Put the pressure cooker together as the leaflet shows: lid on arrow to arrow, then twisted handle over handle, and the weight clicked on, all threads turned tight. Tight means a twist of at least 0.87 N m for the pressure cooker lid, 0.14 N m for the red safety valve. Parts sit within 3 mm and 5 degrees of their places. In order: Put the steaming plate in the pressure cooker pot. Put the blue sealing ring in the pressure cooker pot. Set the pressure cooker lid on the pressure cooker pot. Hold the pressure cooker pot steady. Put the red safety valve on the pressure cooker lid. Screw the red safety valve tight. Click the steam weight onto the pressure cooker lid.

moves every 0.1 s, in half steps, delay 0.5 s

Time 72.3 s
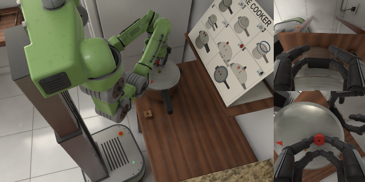C554 R525734466500600500547500588020t518482647i518518647m482507644r482494643e490694401 L516751492505597475598500521044t518530647i518470647m482465647r482534647e449704466

R497498516500382500500m500511503r500488503
R492498515502380501500m500507502r500492502
R488498511502382501500
R485498508501380498500
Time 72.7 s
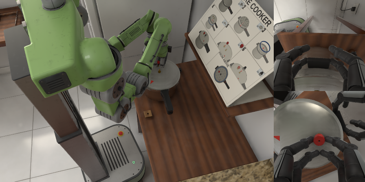C554 R525734467500600500518500598025t518480647i518520646m482509643r482492643e490692402 L516751492505597475598500521044t518530647i518470647m482465647r482534647e449704466

R482498505501380498500
R482498503500382500500m500501500
R483498498500382500500r500499500
R481500494500382500500
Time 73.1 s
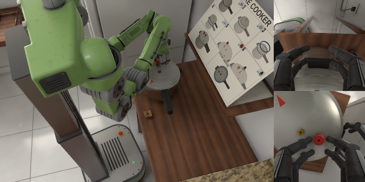C554 R524734471500600500436500577032t518476647i518524646m482522646r482478646e490688404 L516751492505597475598500521044t518530647i518470647m482465647r482534647e449704466

R482500490500380500500
R484498488500380500500
R486498485500382500500
R490498481500382500500
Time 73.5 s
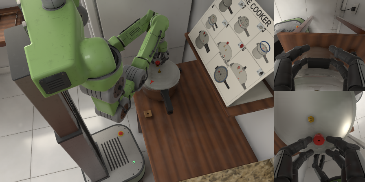C554 R521734473500600500400500499032t518476647i518524646m482523647r482477646e488684404 L516751492505597475598500521044t518530647i518470647m482465647r482534647e449704466

R494498479500380500500
R497498479500380500500e496496483
R502500480500380500500e498506487
R506500481500386500500e501510490
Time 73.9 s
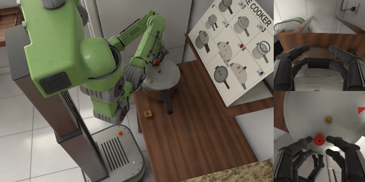C554 R517734471500600500438500421032t518476647i518524646m482523647r482476646e486682401 L516751492505597475598500521044t518530647i518470647m482465647r482534647e449704466

R506498484500408500500e501502493
R504498490500436500500e501500496
R502498494500466500500e503502500
hold
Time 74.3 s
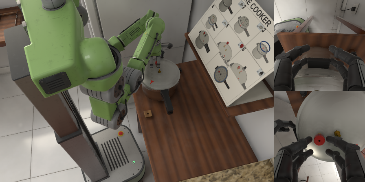C554 R516734467500600500522500402032t518476647i518524646m482523647r482476646e485681397 L516751492505597475598500521044t518530647i518470647m482465647r482534647e449704466

hold
hold
Rt500503500i500498500m500497500r500502500
Rt500509500i500492500m500492500r500508500
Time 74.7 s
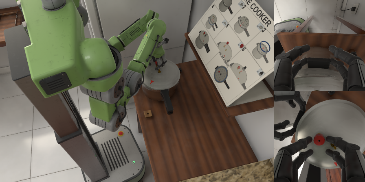C554 R518734465500600500574500433032t518476647i518524646m482523647r482476646e485681396 L516751492505597475598500521044t518530647i518470647m482465647r482534647e449705466

R498500499500502500500t500502499i500497499m500497499r500503499
Rt500509497i500486496m500486496r500514496
R498500496500504500500t500516493i500477490m500478490r500522490
R497498497500508500500t500522490i500469485m500471485r500529486
R496498499500516500500m500480490r500520490
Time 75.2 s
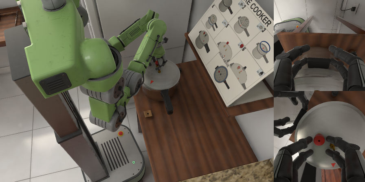C554 R518734465500600500575500434026t518480647i518522646m482521647r482479646e485681396 L516751492505597475598500521044t518530647i518470647m482465647r482534647e449705466

R494498500500526500500t500522490i500470485m500483491r500517491
R493498502500544500500i500469485
R493498505500562500500r500517491
R494498510501586498500
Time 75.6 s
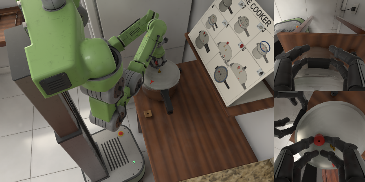C554 R518734465500600500572500431019t518483646i518517645m482505641r482494641e485682396 L516751492505597475598500521044t518530647i518470647m482465647r482534647e449705466

R494498513501606498500
R498498514500614500500
R502498515500616500500
R505498515501614498500
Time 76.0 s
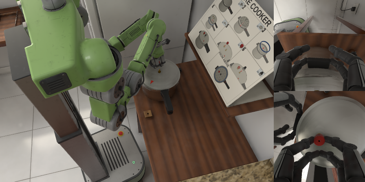C554 R517734466500600500547500412018t518483645i518517645m482505641r482495641e485683397 L516751492505597475598500521044t518530647i518470647m482465647r482534647e449705466

R508498512501614498500
R511498509500614500500
R513498506502614501500 Le498490499
R516498503501616498500
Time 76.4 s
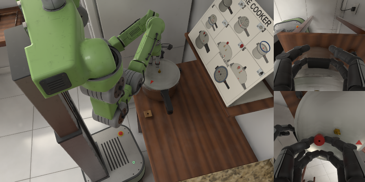C554 R517734470500600499467499405018t518484645i518517646m482505641r482495641e486687401 L516751492505597475598500521044t518530647i518470647m482465647r482534647e449705466

R516498500501616498500
R517498496500616500500
R517498493500616500500
R514498491500614500500
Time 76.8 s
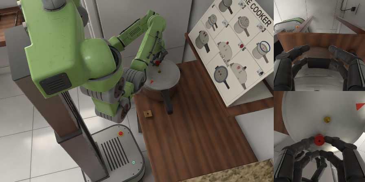C554 R519734472500600500407499462018t518484645i518517646m482505641r482495641e488690404 L516751492505597475598500521044t518530647i518470647m482464647r482534647e449704466

R512498486500614500500e505506497 Le500502500
R509498484500614500500e502500491 Le500504500
R506498481500614500500
R503498481500616500500
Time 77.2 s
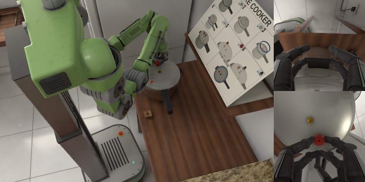C554 R523734472500600500411500546018t518484646i518517646m482505641r482495641e490694406 L516751492505597475598500521044t518530647i518470647m482465647r482534647e449703466

R500498482500612500500
R498498485500588500500
R496498489498562499500
R498498493498532499500
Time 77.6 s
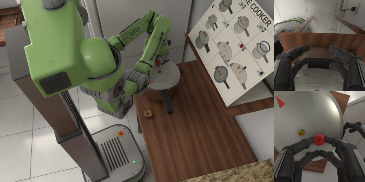C554 R525734469500600500477500597018t518483646i518517646m482505641r482495641e491696404 L516751492505597475598500521044t518530647i518470647m482465647r482534647e449704466

R500498497500510500500
hold
hold
R500498497t500511496i500484494m500491496r500509496
